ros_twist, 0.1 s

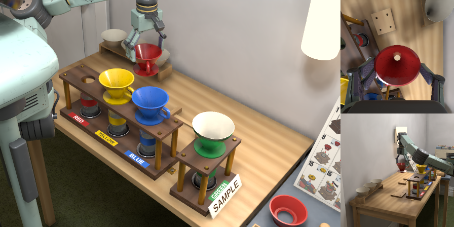R 673 13 232, 1 0 -100, 96 -28 1, 101. Base. Camera -180 -765 906, 62 48 -62, 65 -76 6

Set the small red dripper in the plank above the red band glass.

twist: {linear: {x: -0.168, y: 0.093, z: 0.109}, angular: {x: -0.03, y: 0.02, z: 0.70}}
gripper: {position: 0.096}
cmd_vel: {linear: {x: 0.000, y: 0.000}, angular: {z: 0.00}}
